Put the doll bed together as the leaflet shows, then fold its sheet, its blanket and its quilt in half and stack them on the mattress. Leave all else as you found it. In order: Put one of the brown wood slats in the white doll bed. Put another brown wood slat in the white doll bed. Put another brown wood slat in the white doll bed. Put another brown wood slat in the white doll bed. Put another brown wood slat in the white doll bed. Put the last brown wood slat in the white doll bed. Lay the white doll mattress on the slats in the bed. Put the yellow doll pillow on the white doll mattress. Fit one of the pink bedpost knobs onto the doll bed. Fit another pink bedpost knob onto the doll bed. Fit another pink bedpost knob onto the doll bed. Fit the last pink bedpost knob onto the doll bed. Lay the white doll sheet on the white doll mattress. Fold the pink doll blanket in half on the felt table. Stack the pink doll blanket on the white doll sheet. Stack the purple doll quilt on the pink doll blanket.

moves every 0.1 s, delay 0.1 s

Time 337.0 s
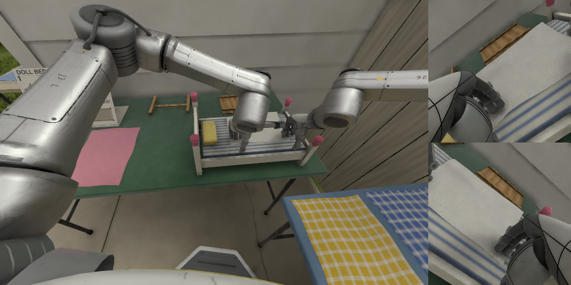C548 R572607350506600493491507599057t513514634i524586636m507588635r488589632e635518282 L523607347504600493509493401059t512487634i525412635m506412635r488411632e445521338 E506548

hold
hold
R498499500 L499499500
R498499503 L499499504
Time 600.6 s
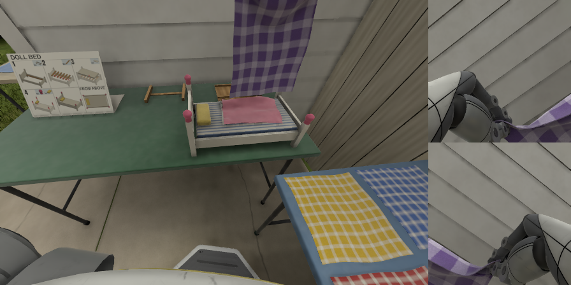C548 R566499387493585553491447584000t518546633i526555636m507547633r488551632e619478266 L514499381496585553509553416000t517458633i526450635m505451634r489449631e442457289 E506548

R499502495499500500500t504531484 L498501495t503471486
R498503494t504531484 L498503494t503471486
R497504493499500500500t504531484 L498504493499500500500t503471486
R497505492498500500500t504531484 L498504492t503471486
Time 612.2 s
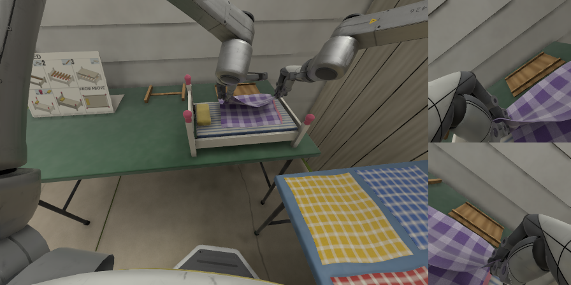C548 R563579388496598521489479597000t518546633i526555636m507546633r488551632e615495291 L510579382500598521511521403000t517458633i526449635m505451634r489449631e450482318 E506548

R500508493t504530484 L500509492t503472486
R499508492t504530484 L500509493t503472486
R500507492t504530484 L500508493t503472486
R500507493499500500500t504530484 L500507493t503472486
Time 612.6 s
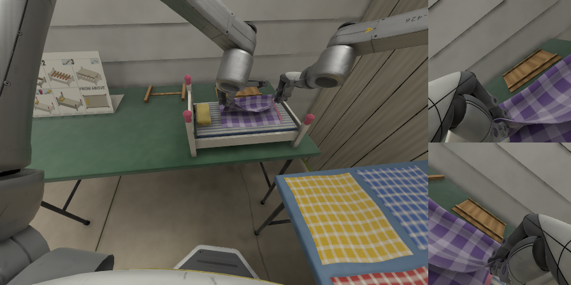C548 R564584384496598520489480597000t518546633i526555636m507546633r488551632e616496291 L511584379500598520511520403000t517458633i526449635m505451634r489449631e452483319 E506548

R499506494t504530484 L499506494t503472486
R499505495t504530484 L499505496t503472486
R499503496t504530484 L499503497t503472486
R499501497t504530484 L499501497t503472486
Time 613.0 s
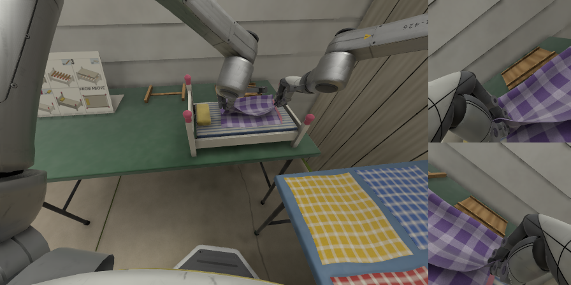C548 R564587383496598519489481598000t518546633i526555636m507546633r488551632e617497291 L511587377500598520511520403000t517458633i526449635m505451634r489449631e453484319 E506548

R499500498t504530484 Lt503472486
Rt504530484 Lt503472486
Rt504530484 L499500499t503472486
Rt504530484 Lt503472486
Rt504530484 L499499499t503472486
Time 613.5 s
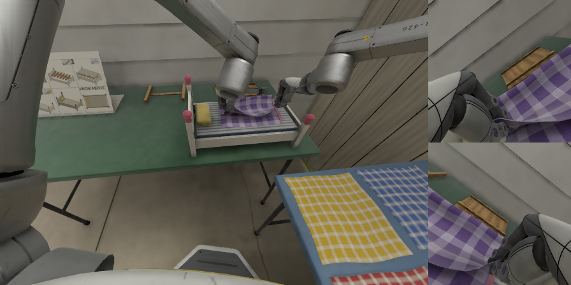C548 R564587382496598519489481598000t518546633i526555636m507546633r488551632e617497291 L511587377500598520511520403000t517458633i526449635m505451634r489449631e454484320 E506548

Rt504530484 Lt503472486
Rt504530484 Lt503472486
Rt504530484 L500498499t503472486
Rt504530484 Lt503472486
Rt504530484 Lt503472486
Rt504530484 Lt503472486
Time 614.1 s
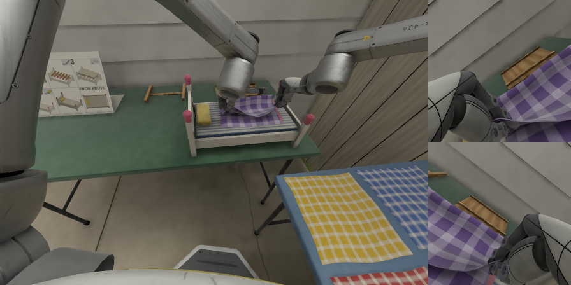C548 R564587382496598519489481598000t518546633i526555636m507546633r488551632e617497291 L511587377500598520511520403000t517458633i526449635m505451634r489449631e454484319 E506548

Rt504530484 Lt503472486
Rt504530484 Lt503472486
R499500498t504530484 L499500498499500500500t503472486
R499501497t504530484 L499501498t503472486
R499502496t504530484 L498502497t503472486
R500502496t504530484 L498503496t503472486
R500503496499500500500t504530484 L498503496t503472486
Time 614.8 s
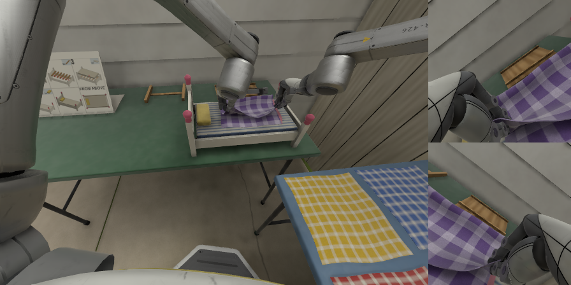C548 R564588381496598519489481598000t518546633i526555636m507546633r488551632e618498291 L511588376500598519511519402000t517458633i526449635m505451634r489449631e454484320 E506548

R500504495t504530484 L498504496499500500500t503472486
R500504495t504530484 L498505495t503472486
R500504495499500499500t504530484 L498504495499500500500t503472486
R500504494t504530484 L498504495t503472486
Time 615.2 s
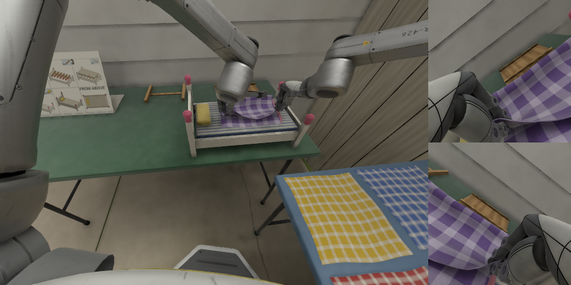C548 R565590380496598518489482598000t518546633i526555636m507546633r488551632e618498291 L511590375500598518511518402000t517458633i526449635m505451634r489449631e454485320 E506548

R500504494499500500500t504530484 L498504495499500500500t503472486
R500504495t504530484 L498504496t503472486
R500504496t504530484 L498504496499500499500t503472486
R500503496t504530484 L498504496t503472486
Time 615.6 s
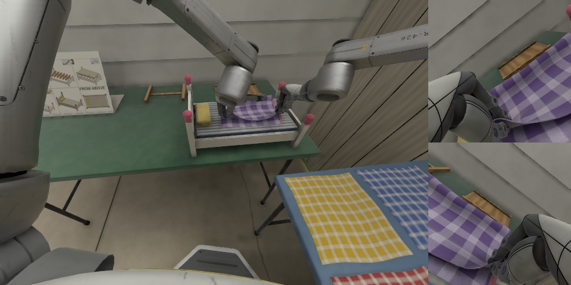C548 R565592378496599517489483598000t518546633i526555636m507546633r488551632e619499291 L511592373499599517511517402000t517458633i526449635m505451634r489449631e454486321 E506548

R499502496499500500500t504530484 L498502497t503472486e503502500
R499501497t504530484 L498501497t503472486
R499500497t504530484 Lt503472486
R499499498t504530484 Lt503472486
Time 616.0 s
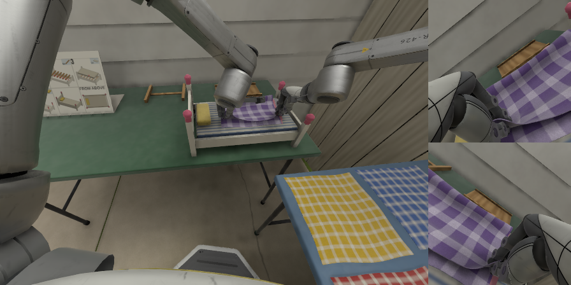C548 R565594377496599516489484598000t518546633i526555636m507546633r488551632e619500290 L510593372500599516511516402000t517458632i526449635m505451634r489449631e455485320 E506548

Rt504530484e496498503 Lt503472486
Rt504530484 Lt503472486
R499499499t504530484 Lt503472486
Rt504530484 Lt503472486
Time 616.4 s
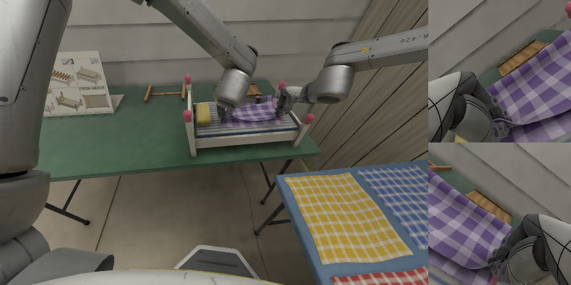C548 R565594376496599516489484598000t518546633i526555636m507546633r488551632e619499290 L510593372500599516511516402000t517458632i526449635m505451634r489449631e454485320 E506548

Rt504530484 Lt503472486
Rt504530484 Lt503472486
R499500499t504530484 Lt503472486
Rt504530484 Lt503472486
Rt504530484 Lt503472486
Rt504530484 Lt503472486
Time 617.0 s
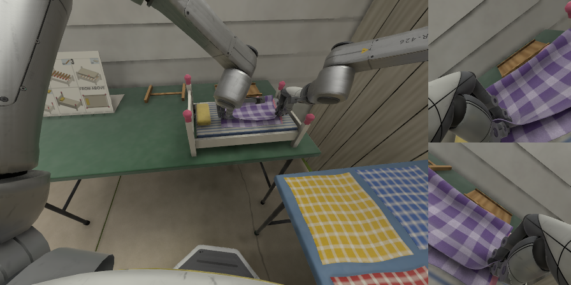C548 R566594376496599516489484598000t518546633i526555636m507546633r488551632e619499291 L510593372500599516511516402000t517458632i526449635m505451634r489449631e455486320 E506548

Rt504530484 Lt503472486
R499499498t504530484 L499500499t503472486
R500500498t504530484 L499500498499500500500t503472486
R500501497t504530484 L499501497t503472486
R499501496499500499500t504530484 L499502497t503472486
R499501496t504530484 L499502497t503472486
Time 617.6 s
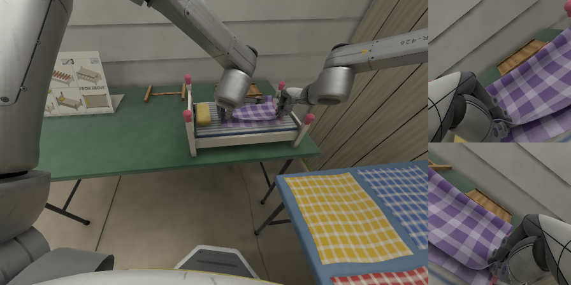C548 R566595376496599515489484598000t518546633i526555636m507546633r488551632e619499290 L510594371500599515511515402000t517458632i526449635m505451634r489449631e454486321 E506548

R499501496499500500500t504530484 L499502496499500500500t503472486
R499501496t504530484 Lt503472486
R499501497t504530484 L500501498t503472486
Rt504530484 Lt503472486
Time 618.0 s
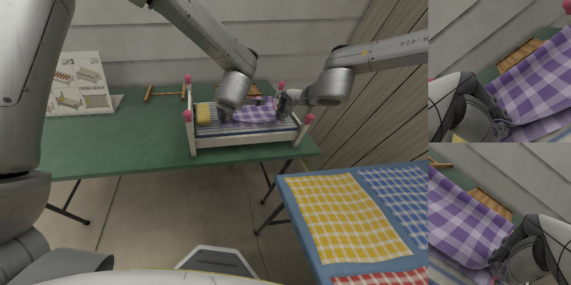C548 R566595375497599514489486598000t518546633i526555636m507546633r488551632e619499290 L510595370500599514511514402000t517458632i526449635m505451634r489449631e455486321 E506548

Rt504530484 Lt503472486
Rt504530484 Lt503472486
Rt504530484 Lt503472486
Rt504530484 Lt503472486
Rt504530484 Lt503472486
Rt504530484 Lt503472486
R499498499t504530484 Lt503472486
Rt504530484 Lt503472486
Rt504530484 Lt503472486
Rt504530484 Lt503472486
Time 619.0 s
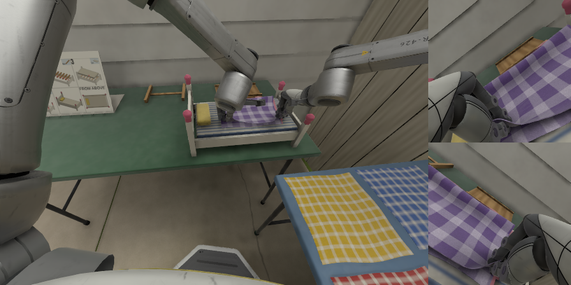C548 R566595374497599514489486598000t518546633i526555636m507546633r488551632e619499290 L511595370500599514511514402000t517458632i526449635m505451634r489449631e455486321 E506548

Rt504530484 Lt503472486
Rt503529485i493478489m499496497r500501500 Lt503473487i494517491m500507495r500499501
Rt500513493i497492496m500507501r500510501 Lt500488495i498502499m501494500r499488502
Rt496484501i501517501m502527504r500530503 Lt496515501i502480502m501475502r499473503
Rt494465502i499529501m500540504r500538501 Lt494532502i502465501m502460503r500464501
Rt493460502i499528499m500537504r500526498 Lt494534502i499465499m502469501r501477499
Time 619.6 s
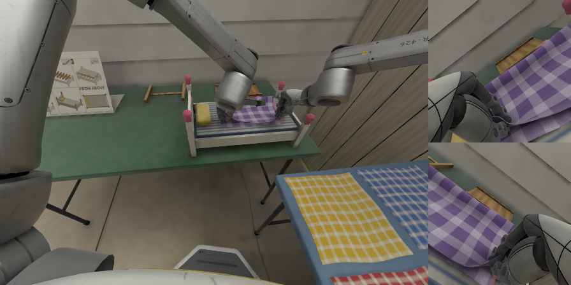C548 R566595374497599514489486598000t518548631i527560637m507552632r488564633e619499290 L511595370500599514511514402000t517458632i526443636m505442635r488436633e455486321 E506548

Rt496476499i498521498m498520499 Lt497519500i498479498m501482498
Rt499493499i499509498r500504498 Li498493499r500494498
Lm500498500
hold
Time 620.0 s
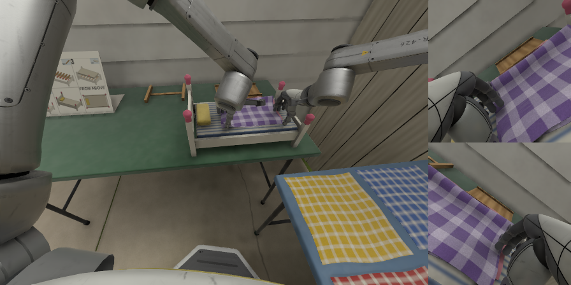C548 R566595374497599514489486598064t512510634i525591635m507591635r488590631e619499290 L510595370500599514511514402064t512489634i525409635m506409635r489412632e455486321 E506548

hold
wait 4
L499498499
R499498499
hold
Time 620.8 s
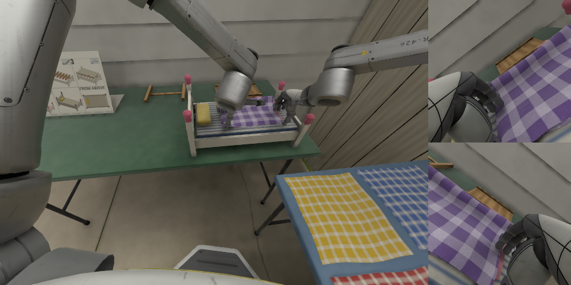C548 R566595374497599514489486598064t512510634i525591635m506591635r488592631e619499290 L511595370500599514511514402065t512490634i525409635m506409636r489409631e455486321 E506548

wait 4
L498498498
R499498498
L499499499
hold
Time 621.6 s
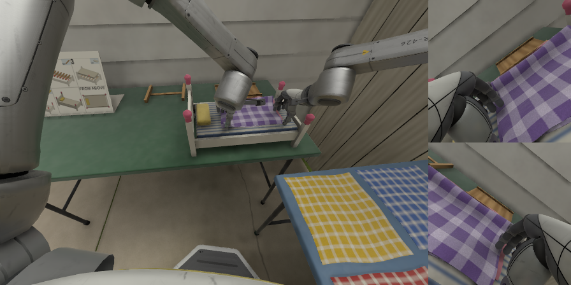C548 R566595374497599514489486598064t512510634i525591635m506591635r488592631e619499290 L510595370500599514511514402065t512490634i525409635m506409636r489409631e455486321 E506548

L499499499
hold
hold
R498498499
hold
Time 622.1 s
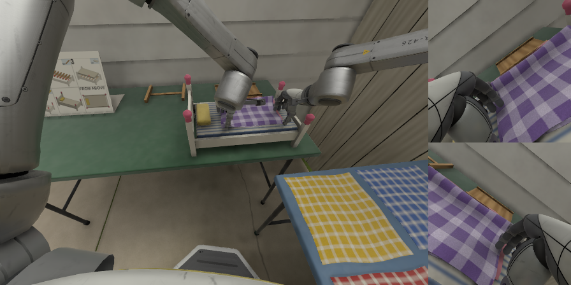C548 R566595374497599514489486598064t512510634i525591635m506591635r488592631e619499290 L510595370500599514511514402065t512490634i525409635m506409636r489409631e455486321 E506548

L499498499
hold
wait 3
L499500499
hold
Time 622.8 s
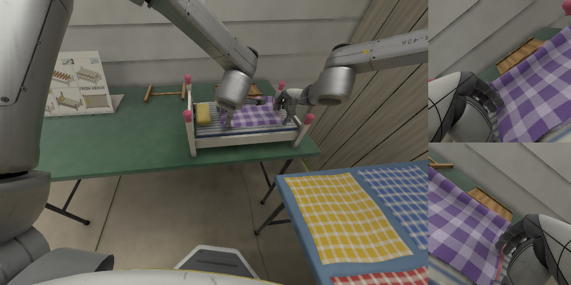C548 R566595374497599514489486598064t512510634i525591635m506591635r488592631e619499290 L510594370500599514511514402065t512490634i525409635m506409636r489409631e455486321 E506548

L499500500
hold
hold
L499499498
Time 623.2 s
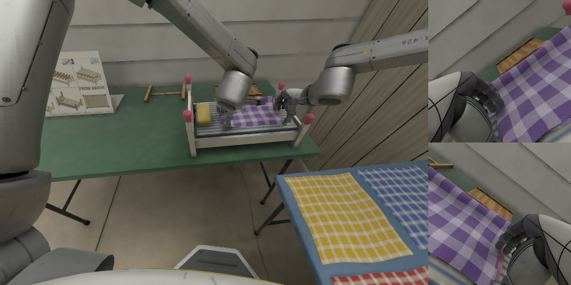C548 R566595374497599514489486598064t512510634i525591635m506591635r488592631e619499290 L510595370500599514511514402065t512490634i525409635m506409636r489409631e455486321 E506548

hold
R499498498 L499499497
R500498497 L499499496
R500498496 L500498495
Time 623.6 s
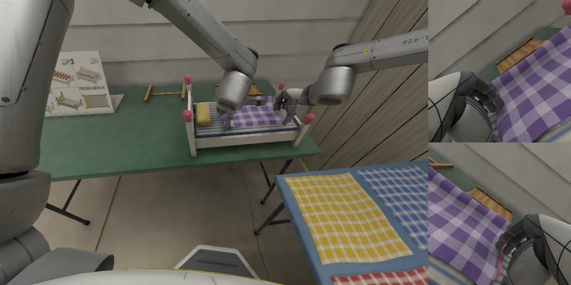C548 R566594374497599514489486598064t512510634i525591635m506591635r488592631e619499290 L510595370500599514511514402065t512490634i525409635m506409636r489409631e455486321 E506548

R499498496 L500498495
R498497496 L499498494
R499497496 L499498494
R499497496 L499498494
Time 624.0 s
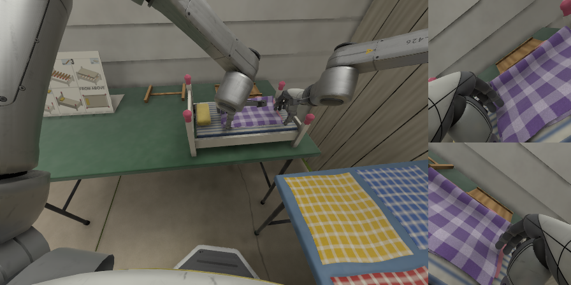C548 R566594373497599514489486598064t512510634i525591635m506591635r488592631e620498289 L511594368500599514511514402065t512490634i525409635m506409636r489409631e455485320 E506548

R499496496 L500497494
R499495496 L500496494
R500493496 L500494495
R500492496 L499492496
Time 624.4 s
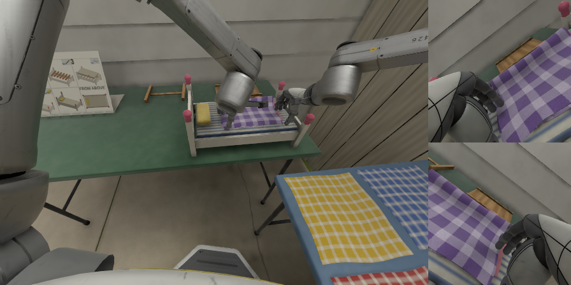C548 R566592371497599514489486598064t512510634i525591635m506591635r488592631e621498287 L511593365500599514511514402065t512490634i525409635m506409636r489409631e455484319 E506548

R499490496 L499491496
R498489496 L499490496
R499487496 L499488495
R499486496 L499487495
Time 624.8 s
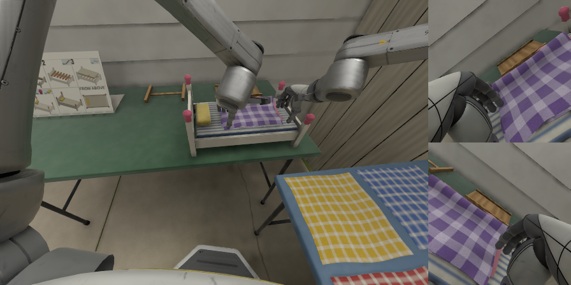C548 R566588370497599514489486598064t512510634i525591635m506591635r488592631e621496285 L511589364500599514511514402065t512490634i525409635m506409636r489409631e454482318 E506548

R499484495 L500484495
R499482494 L500482495
R500481493e508501491 L499480494e495490492
R500479493e509502490 L499478494e494489491
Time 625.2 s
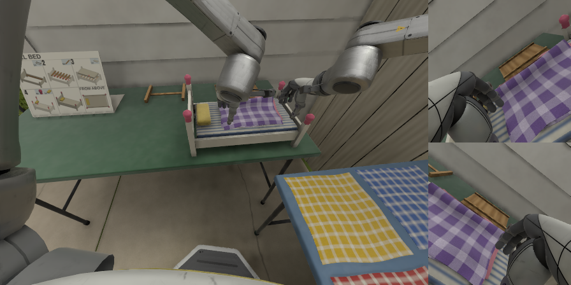C548 R566581368497599514489486598064t512510634i525591635m506591635r488592631e623493281 L511582362500599514511514402065t512490634i525409635m506409636r489409631e452478315 E506548

R500479493 L500478494e493491492
R499479493 L500478494e492492492
R499480493 L499479494e492492493
R499480493 L499479494e493493493
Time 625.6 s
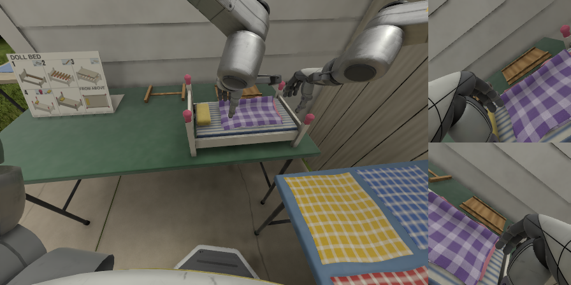C548 R567573366497599514489486598064t512510634i525591635m506591635r488592631e626493275 L511574360500599514511514402065t512490634i525409635m506409636r489409631e449473310 E506548

R500483493 L500482495e494494494
R499486495 L500485496e495496496
R499490497 L499489497e496498498
R499494498 L498494498e498499499
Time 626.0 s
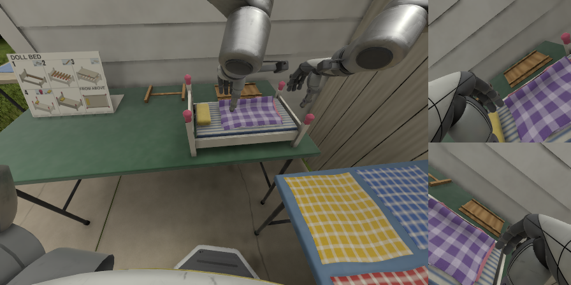C548 R567566364497599514489485598064t512510634i525591635m506591635r488592631e627491271 L512566358500599514511514402065t512490634i525409635m506409636r489409631e446469307 E506548

R499496498 L499497499
hold
R499499499
hold
Ri500501500r500501500 Lt500501500i500499500m500499499r500498500
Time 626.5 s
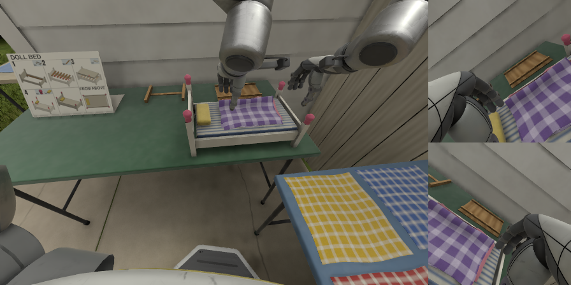C548 R567565363497599514489486598064t512510634i525591635m506591635r488592631e627491270 L512565358500599514511514402065t512490634i525409635m506409636r489409631e445469306 E506548

R499498497t499496500i500504500m500504500r500504500 L499498497t499504500i500495500m500495499r500495500
R499496495t499493500i500508500m500508500r500508500 L499497495t499507500i500492500m500492500r500492500
R499494493t498490500i500510500m500510500r500510500 L499495493t498510500i500490500m500490500r500490500
R500493491t498489500i500510500m500510500r500510500 L500493491t498511500i500490500m500490500r500490500
